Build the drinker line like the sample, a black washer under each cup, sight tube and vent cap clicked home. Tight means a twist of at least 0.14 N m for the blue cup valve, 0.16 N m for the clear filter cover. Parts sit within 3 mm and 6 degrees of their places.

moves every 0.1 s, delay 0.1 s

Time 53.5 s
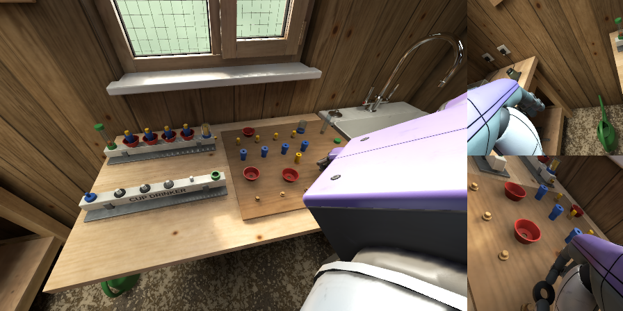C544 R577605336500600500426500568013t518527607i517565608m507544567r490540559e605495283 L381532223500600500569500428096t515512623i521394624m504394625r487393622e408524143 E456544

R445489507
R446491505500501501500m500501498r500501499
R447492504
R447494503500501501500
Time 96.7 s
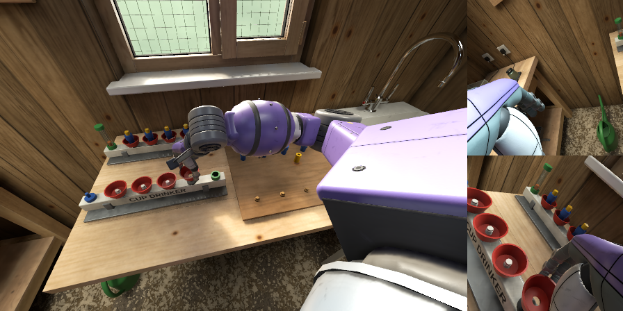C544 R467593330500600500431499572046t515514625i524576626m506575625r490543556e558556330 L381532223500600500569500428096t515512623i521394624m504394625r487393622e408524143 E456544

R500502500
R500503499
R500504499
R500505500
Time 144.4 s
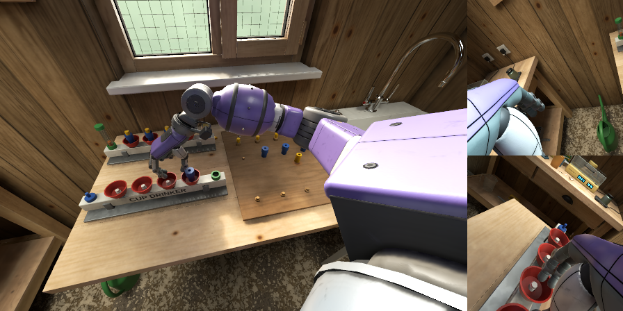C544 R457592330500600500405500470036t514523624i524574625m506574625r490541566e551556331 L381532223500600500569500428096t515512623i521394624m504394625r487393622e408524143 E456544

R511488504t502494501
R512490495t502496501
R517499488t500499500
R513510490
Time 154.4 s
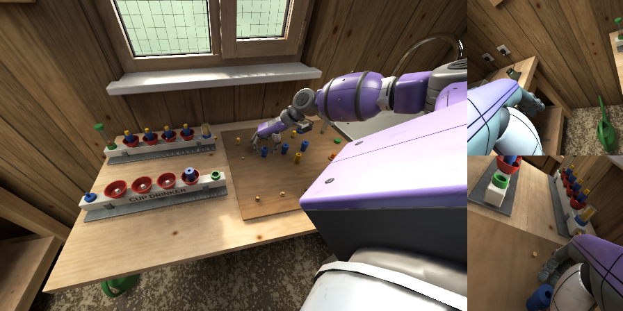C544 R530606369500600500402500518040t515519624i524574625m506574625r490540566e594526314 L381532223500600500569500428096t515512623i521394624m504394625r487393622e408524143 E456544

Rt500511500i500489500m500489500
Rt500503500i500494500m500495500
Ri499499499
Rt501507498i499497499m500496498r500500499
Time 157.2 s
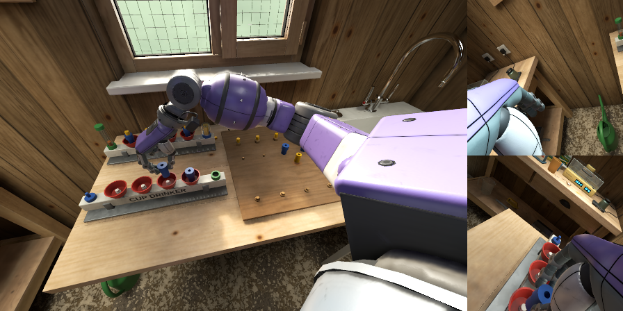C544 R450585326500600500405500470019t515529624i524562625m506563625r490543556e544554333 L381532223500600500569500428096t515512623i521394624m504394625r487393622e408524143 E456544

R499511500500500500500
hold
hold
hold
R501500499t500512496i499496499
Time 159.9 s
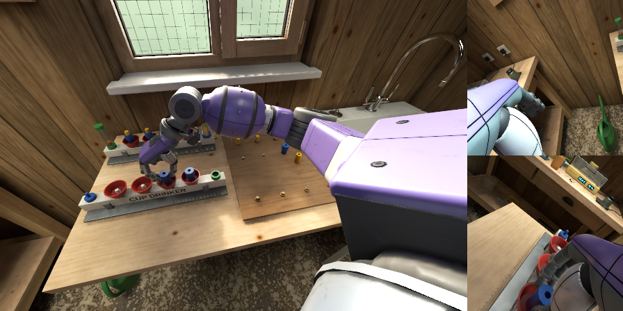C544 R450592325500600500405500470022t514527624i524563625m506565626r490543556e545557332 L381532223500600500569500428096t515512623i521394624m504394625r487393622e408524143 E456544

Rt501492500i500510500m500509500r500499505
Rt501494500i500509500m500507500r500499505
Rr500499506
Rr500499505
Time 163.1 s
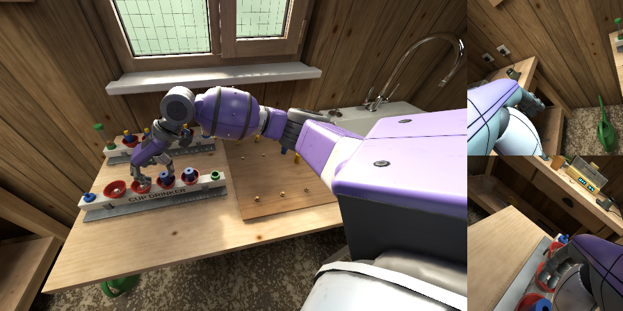C544 R446591321500600500405500470048t510511625i524574625m506574626r490540566e541557332 L381532223500600500569500428096t515512623i521394624m504394625r487393622e408524143 E456544

R476500508t503510500
R487500520t498510499
R505500524t496506499
R520501519t495502499
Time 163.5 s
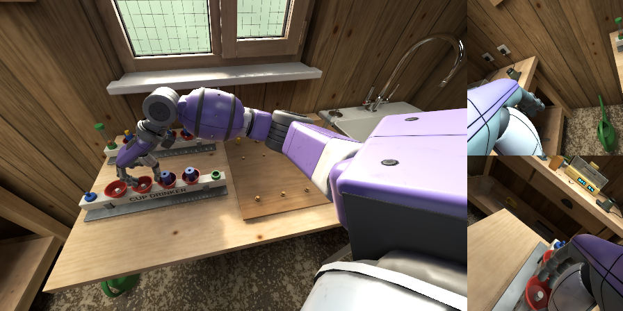C544 R438591323500600500405500470039t520520625i524574625m506574626r490540566e532558331 L381532223500600500569500428096t515512623i521394624m504394625r487393622e408524143 E456544

R526501504t496498500
R525502491t498493501
R520504490t502491502
R515506494t507493502
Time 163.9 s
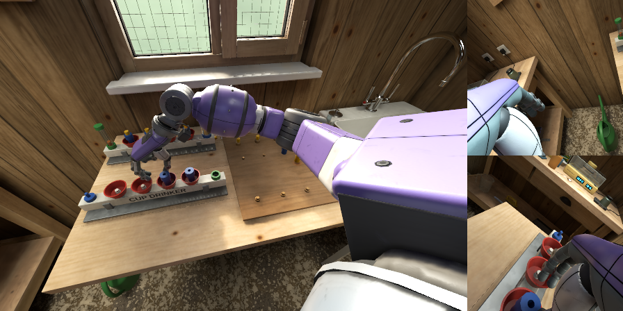C544 R446591327500600500405500470035t509524623i524574625m506574626r490540566e541557331 L381532223500600500569500428096t515512623i521394624m504394625r487393622e408524143 E456544

R507504499t505497501
Rt502500500
R500501500
hold
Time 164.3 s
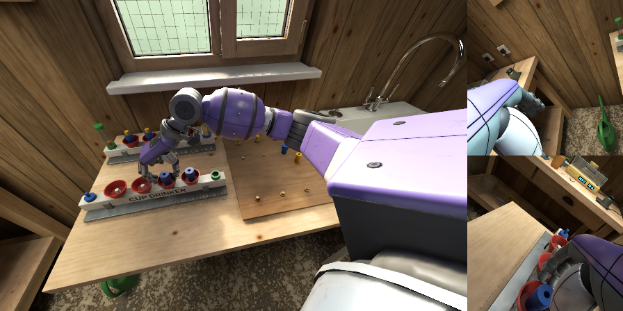C544 R450592326500600500405500470042t515518625i524574625m506574626r490540566e545558331 L381532223500600500569500428096t515512623i521394624m504394625r487393622e408524143 E456544

hold
hold
R496497499
R492495496
R489496486e490498501
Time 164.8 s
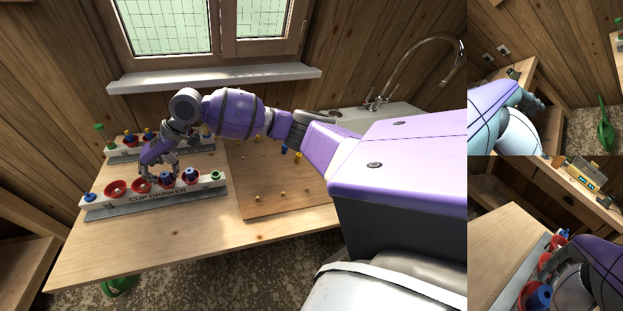C544 R450592325500600500405500470041t516519625i524574625m506574626r490540566e544558331 L381532223500600500569500428096t515512623i521394624m504394625r487393622e408524143 E456544

R488499479
R479499484t501504500
R472500497t500507499
R479500514t498506499
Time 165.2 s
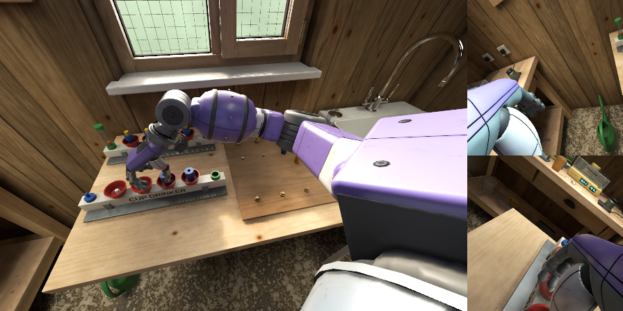C544 R443591319500600500405500470044t516516625i524574625m506574626r490540566e538558331 L381532223500600500569500428096t515512623i521394624m504394625r487393622e408524143 E456544

R494501525
R512500523t499500500
R525500513t499497501
R526501495t501495501
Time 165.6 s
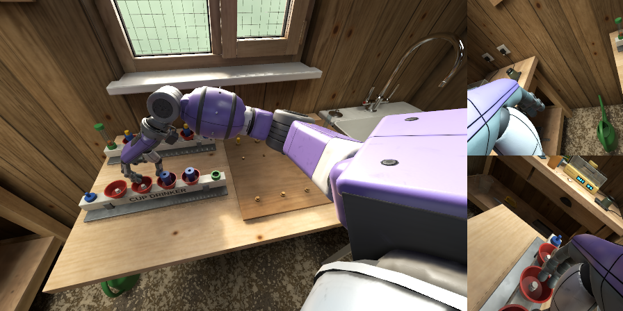C544 R440591327500600500405500470035t514524624i524574625m506574626r490540566e535558331 L381532223500600500569500428096t515512623i521394624m504394625r487393622e408524143 E456544

R521502483t503493501
R514503489t506495501
R510504501t507499500
R506503506t502501500
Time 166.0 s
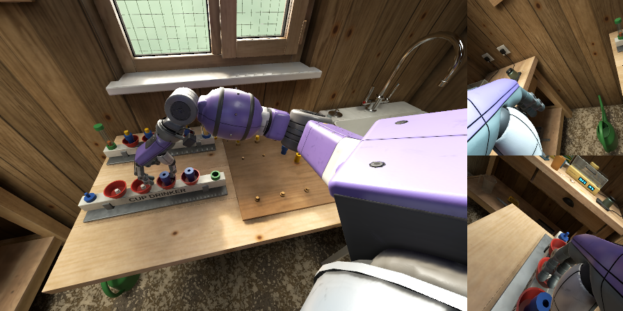C544 R449592324500600500405500470042t514517625i524574625m506574626r490540566e543558331 L381532223500600500569500428096t515512623i521394624m504394625r487393622e408524143 E456544

Rt500502500
Rt499502500
hold
Rt499503500i500498500m500497500
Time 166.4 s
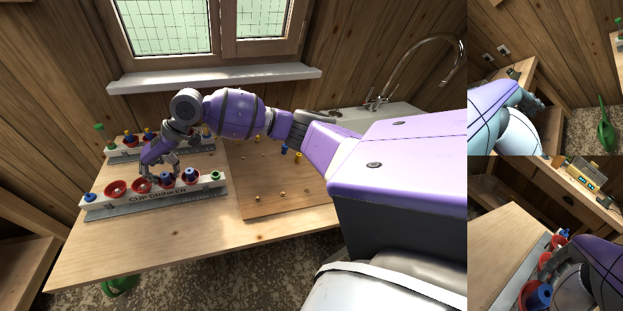C544 R450593326500600500405500470041t516519625i524574625m506574626r490540566e545558331 L381532223500600500569500428096t515512623i521394624m504394625r487393622e408524143 E456544

Rt499505500i500496500m500494500
Rt500505500i500496500
Rt500505500i500496500m500494500
Rt500505500i500496500m500494500
Rt500505500i500496500m500494500
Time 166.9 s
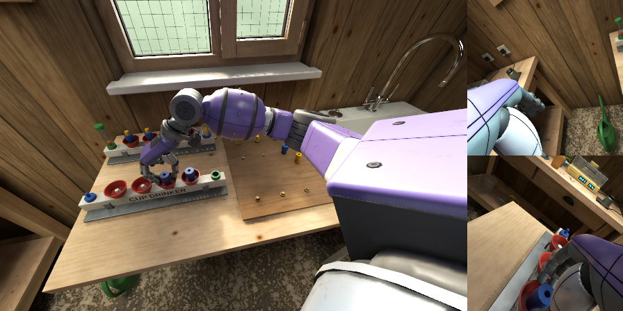C544 R450593325500600500405500470030t515524625i524570625m506568626r490540566e545558331 L381532223500600500569500428096t515512623i521394624m504394625r487393622e408524143 E456544

Rt500505500i500496501m500494500
Rt500505500i500496501m500499500
Rt500500499i500495500
Rt500500499i500493499m500500499
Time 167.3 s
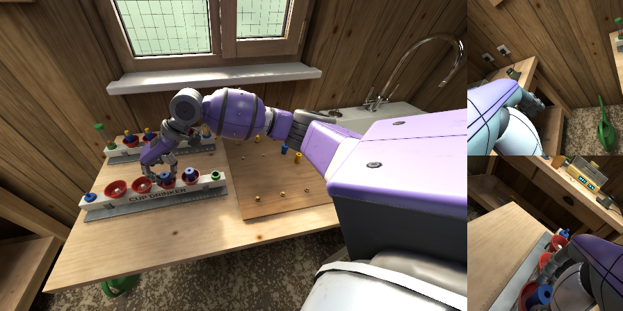C544 R450593325500600500405500470022t515528625i524566626m507564626r490540566e545558331 L381532223500600500569500428096t515512623i521394624m504394625r487393622e408524143 E456544

Ri500493499
Rt500506499i499497499m500496498
Rt501518496i498493498m499491497r500500497
Rt502524492i497490496m499488495
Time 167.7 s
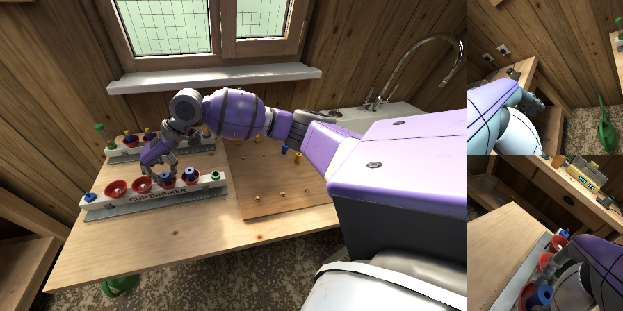C544 R450593325500600500405500470020t515527624i524561626m507564625r490540566e545558331 L381532223500600500569500428096t515512623i521394624m504394625r487393622e408524143 E456544

R500500501500502500500t502523493m499489496r500500497
R500500501500517500500i498489496m500488496r500500497
R500500501501533500500t502523492i498488496m500488495r500500497
R500500501501541500500t502526490i498487495m500486494r500500497
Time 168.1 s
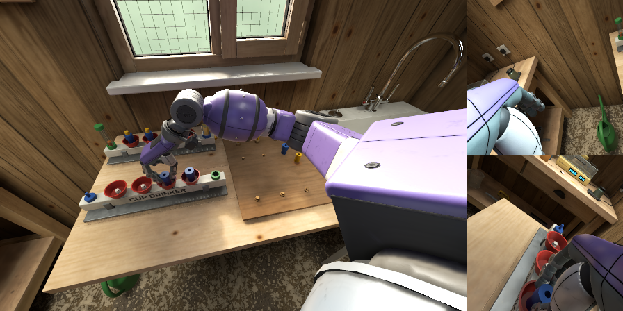C544 R450593325500600500401500486017t515530624i524561625m506563626r490540562e546558331 L381532223500600500569500428096t515512623i521394624m504394625r487393622e408524143 E456544

R500500501500542500500t503529488i498485494m499485493r500500497
R500500501500542500500t503530488m499484493
R500500500500541500500r500501497e482509498
R500500500500542500500
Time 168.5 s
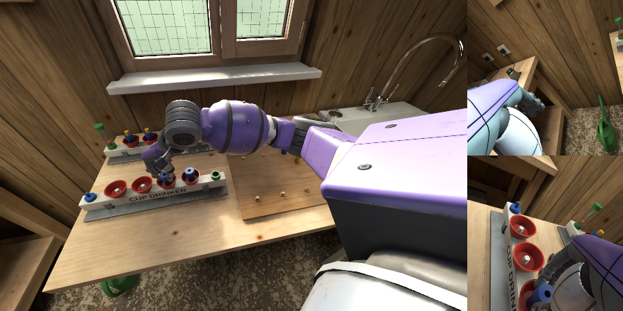C544 R450593325500600500411500545017t515530624i525561625m507563626r490540559e545561330 L381532223500600500569500428096t515512623i521394624m504394625r487393622e408524143 E456544

R500500500500539500500
R500500500500524500500r500501499
hold
hold
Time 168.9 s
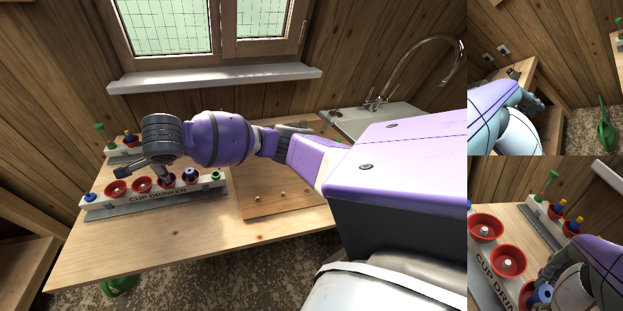C544 R450593325500600500440500580017t515530624i525560625m507563626r490542557e535565328 L381532223500600500569500428096t515512623i521394624m504394625r487393622e408524143 E456544

R501500500500500500500r500501499
hold
R501500500500501500500
R501500500500506500500
R500500500500512500500
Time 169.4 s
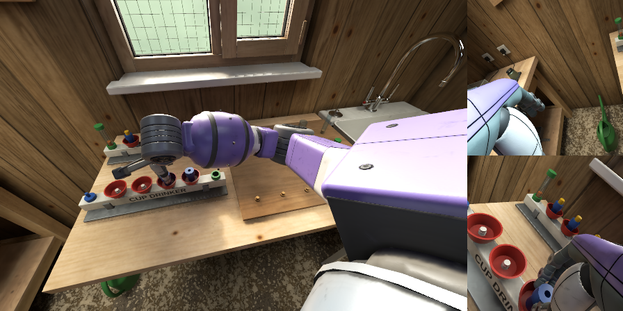C544 R450593325500600500441500581017t515530624i525560625m507563626r490543556e535565328 L381532223500600500569500428096t515512623i521394624m504394625r487393622e408524143 E456544

R500500500500516500500
R501500500500516500500
R501500500500516500500
R501500500500516499500e485501497
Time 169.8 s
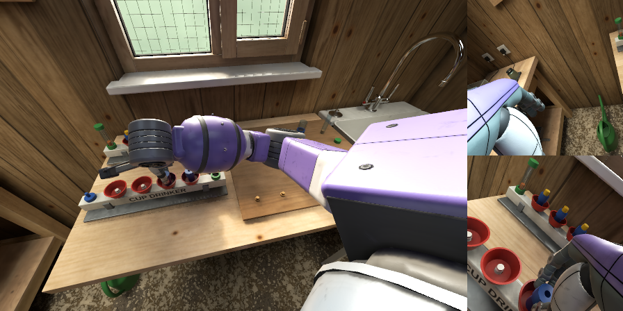C544 R450593325499600500459500591017t515530624i525560625m507563626r490543555e529567326 L381532223500600500569500428096t515512623i521394624m504394625r487393622e408524143 E456544

R500499500500516499500e485497499
R500500499500515500500e487483506
R500500499500516500500t505530488e488468513
R501499500500516500500e488463513
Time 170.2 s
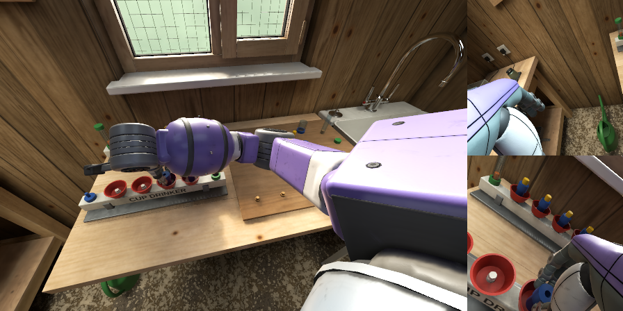C544 R450593325500600500481500598016t514530624i525560625m508563626r490543555e523565327 L381532223500600500569500428096t515512623i521394624m504394625r487393622e408524143 E456544

R501499500500516500500e487466510
R501500500500516500500e486469507
R501499500499516500500e486472504
R501499500499516500500i496486495m498483492e486477501
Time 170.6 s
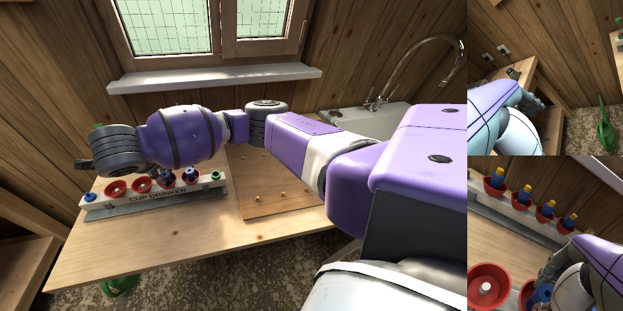C544 R450593325500600501505499600016t514530624i525560625m508563626r490543555e518550331 L381532223500600500569500428096t515512623i521394624m504394625r487393622e408524143 E456544

R501499500500516500500e486480499
R501499500500516500500e486482498
R502499500500512500500t509530488m497482492e490488498
R502499499500508500500e494493499
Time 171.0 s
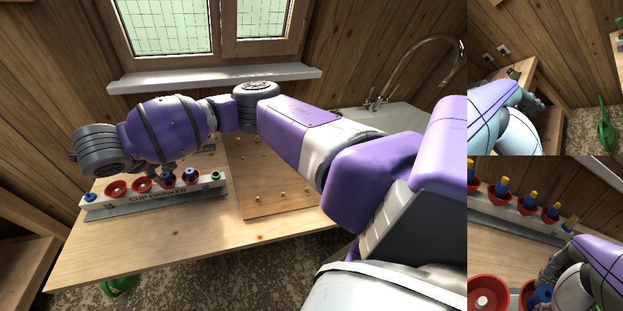C544 R450593326500600500528500596016t512530624i524559625m508564626r490543555e512541331 L381532223500600500569500428096t515512623i521394624m504394625r487393622e408524143 E456544

R502499499500506500500
R502499499499506500500e496495499
R502499500499506500500
R501499500500506500500e496495499
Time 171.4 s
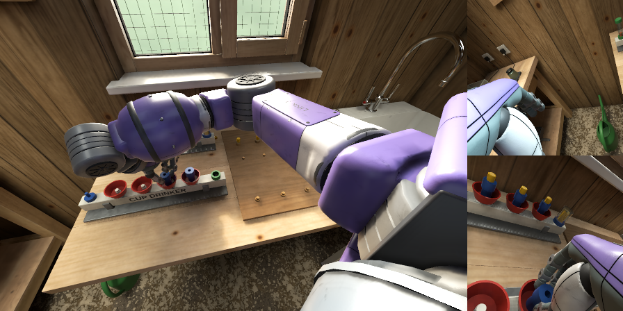C544 R450593326500600500537500593016t513530624i524560625m504562626r490543555e509538330 L381532223500600500569500428096t515512623i521394624m504394625r487393622e408524143 E456544

R501499500500506500500t511531487m501484492
R502499500500505500500e497496499
R502499500499505500500e497496499
R501499500499506500500
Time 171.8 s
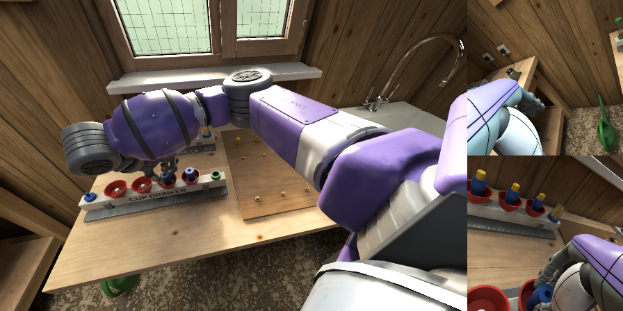C544 R450593326500600501544500590016t512530624i525560625m505563626r490543555e508536330 L381532223500600500569500428096t515512623i521394624m504394625r487393622e408524143 E456544

R501499499500506500500e495497498
R501499499500506500500
R501500500500498500500
hold
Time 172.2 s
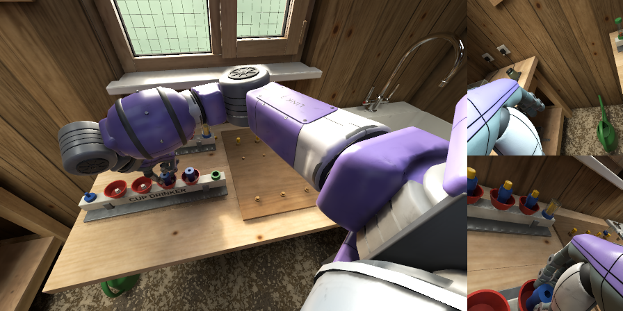C544 R450593326500600501551500586016t512530624i525560625m506563626r490543555e506535329 L381532223500600500569500428096t515512623i521394624m504394625r487393622e408524143 E456544

Rt512531487i496486494
hold
hold
R500500500499506500500
R500499500499511500500e495498498
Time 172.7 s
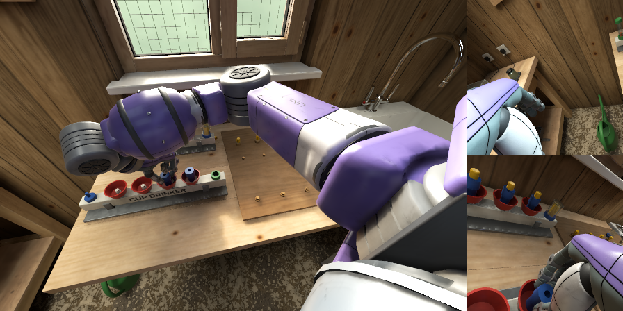C544 R450593326500600501548499588016t513530624i524560625m506563626r490543555e507535330 L381532223500600500569500428096t515512623i521394624m504394625r487393622e408524143 E456544

R501499500500508500500
Rt513531487
hold
hold
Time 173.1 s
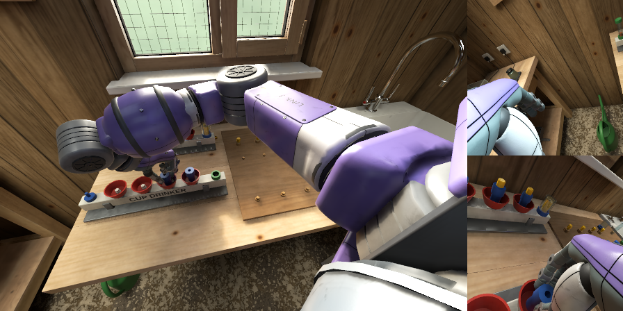C544 R450593326500600501556499583016t512530624i524560625m506563626r490543555e505534329 L381532223500600500569500428096t515512623i521394624m504394625r487393622e408524143 E456544

R501499500499500500500t508517495i498493497m500491496e500496500
Rt499500500i500499500m500499500e500494500
R501499500499501500500t500499500i500501500m500501500
R500497500t500499500i500502500m500502500
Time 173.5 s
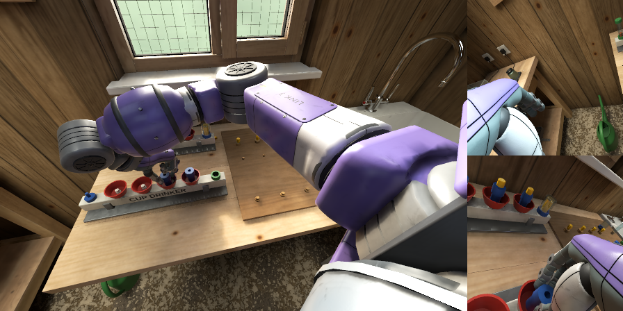C544 R450593326500600500556500583019t511528624i525560625m506563626r490543555e505533329 L381532223500600500569500428096t515512623i521394624m504394625r487393622e408524143 E456544

R500491499t501499500i500502500m500502500e499490500
R500483500t501499500i500502500m500503500e501479501
R504479501500498500500t502494500i500509500m500508500r500499504e505474502
R510479504499496500500t503490500i499514500m500510500r500499505e512474504
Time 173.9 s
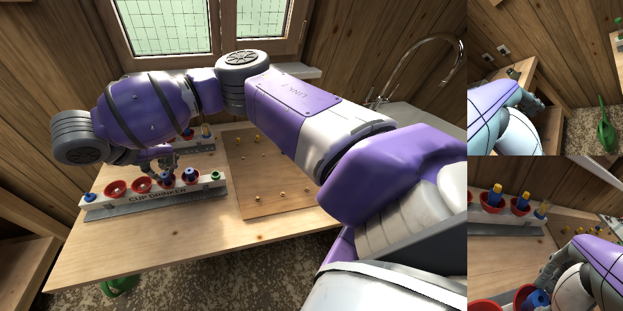C544 R450588326500600500556500583023t512526624i525563625m506566626r490543556e505528329 L381532223500600500569500428096t515512623i521394624m504394625r487393622e408524143 E456544

R522484511499492500500t503492500i499511500r500499506e526481509
R533490516500488500500t502496500r500499506e543488514
R542495520500486500500m500501499r500499505e553493514
R548499522500484500500r500499504e564495512
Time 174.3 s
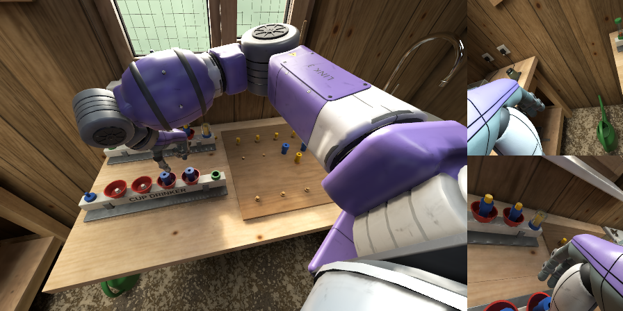C544 R461582331500600500544501590042t515518624i524575625m506575626r490541563e516520333 L381532223500600500569500428096t515512623i521394624m504394625r487393622e408524143 E456544

R549503522500483500500
R549504523500483500500
R549507523500483499500
R548508522500484500500
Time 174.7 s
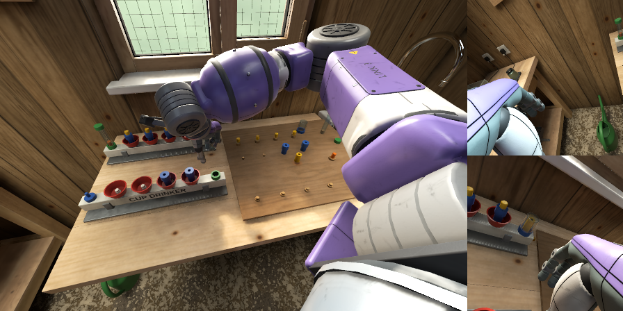C544 R482583341500600499521501598043t515518625i524576625m506575625r490540566e545520336 L381532223500600500569500428096t515512623i521394624m504394625r487393622e408524143 E456544

R549509523500483500500
R548510523500483500500
R549511523500483500500
R549512522500484500500
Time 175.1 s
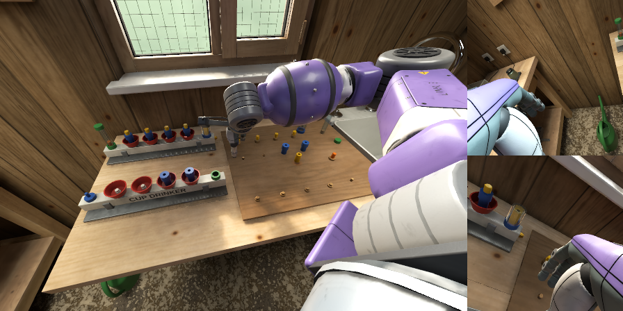C544 R503587351500600499495501600043t515518625i524576625m506575625r490540566e576527327 L381532223500600500569500428096t515512623i521394624m504394625r487393622e408524143 E456544

R549512522500484500500
R548512522500483500500e541516456
R547512522500483500500e532515460
R548514523500483500500e525511465
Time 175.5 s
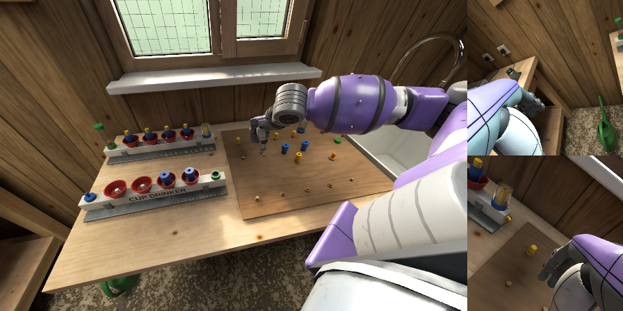C544 R524592360500600499471501596043t515518625i524576625m506575625r490540566e598533309 L381532223500600500569500428096t515512623i521394624m504394625r487393622e408524143 E456544

R547515522500484500500e518506472
R545517521500484500500
R538518518501486500500
R531519515501489500500
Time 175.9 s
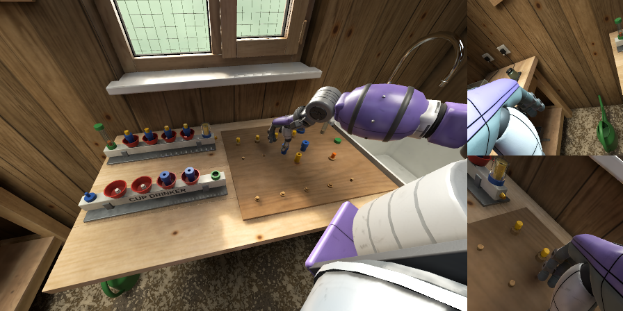C544 R543599370499600499449501586043t515518625i524576625m506575625r490540566e607537297 L381532223500600500569500428096t515512623i521394624m504394625r487393622e408524143 E456544

R520518509500493499500
R510515504500496499500
R503509501
hold
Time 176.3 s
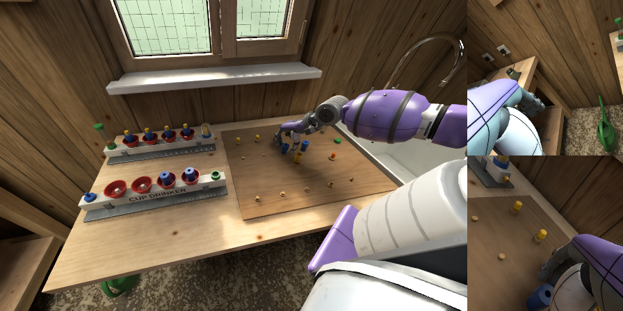C544 R551606373500600499442501581043t515518625i524576625m506575625r490540566e607536297 L381532223500600500569500428096t515512623i521394624m504394625r487393622e408524143 E456544

hold
hold
hold
R499498501t500503500i500497500m500498500
R498497502t500509500i500491500m500492500
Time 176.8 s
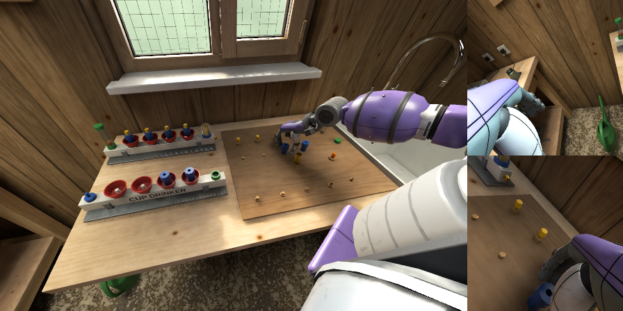C544 R551606373500600499442501581042t515518625i524575625m506575625r490540566e607536297 L381532223500600500569500428096t515512623i521394624m504394625r487393622e408524143 E456544

Rt500512500i500488500m500489500
Rt500512500i500489500m500489500
Rt500504499i499498499m500499499
Rt501509497i499496498m500497498r500500498
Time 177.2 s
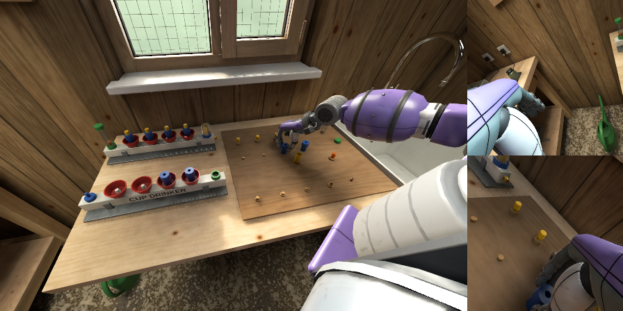C544 R550606374500600499441501581021t515528625i524563626m506565625r490540566e606536297 L381532223500600500569500428096t515512623i521394624m504394625r487393622e408524143 E456544

Rt501515495i499495498m500494497r500500497
Rt501512497
R500498500t500508498i499496499m500495499r500500497
R500491500r500500497
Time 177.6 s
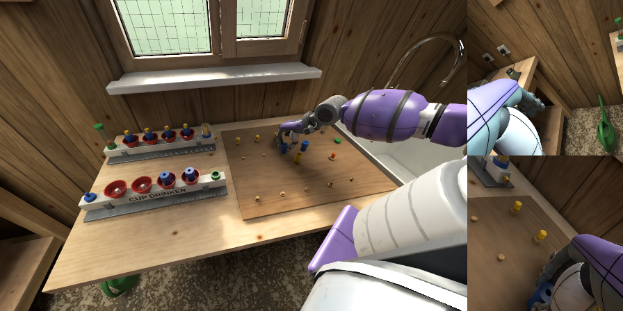C544 R550606374500600499441501581019t516531624i524563625m506565624r490540563e606536297 L381532223500600500569500428096t515512623i521394624m504394625r487393622e408524143 E456544

R498482499e503503494
R491476496500497500500t500509498i500495499m500494498r500500497
R482474493500494500500
R470475487500491500500
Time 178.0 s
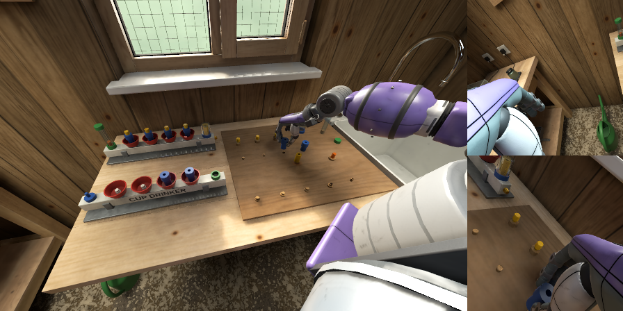C544 R547597373500600499439501579019t516530624i523563625m506565625r490540560e607536296 L381532223500600500569500428096t515512623i521394624m504394625r487393622e408524143 E456544

R459477482500488500500r500501498
R453481480500486500500e492497514
R451484479500485501500t500510497r500501498e489497518
R451486479499485501500r500501498e485498521
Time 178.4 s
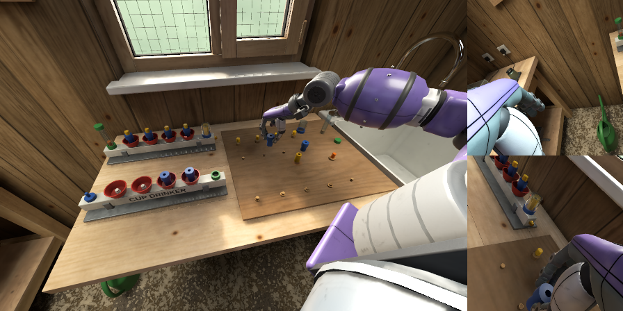C544 R530588365500600500426500567019t515530624i524562625m506565625r490541557e605535300 L381532223500600500569500428096t515512623i521394624m504394625r487393622e408524143 E456544

R450487478499484500500
R451488478500485500500r500501499
R449488477500485501500
R449489478500484501500
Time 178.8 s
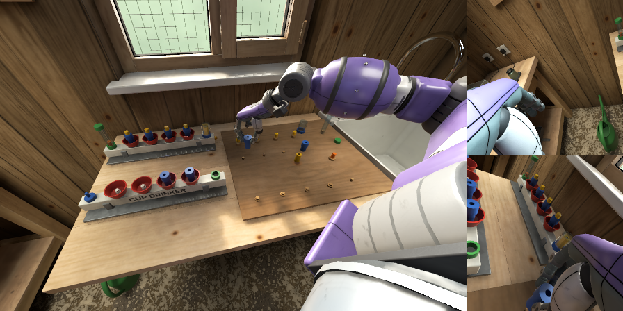C544 R509583355500600499412501548019t515530624i524562625m506565625r490542556e598532310 L381532223500600500569500428096t515512623i521394624m504394625r487393622e408524143 E456544

R449489478500484500500
R450490478500484500500
R450491478500485501500
R450492478500485501500e460486525
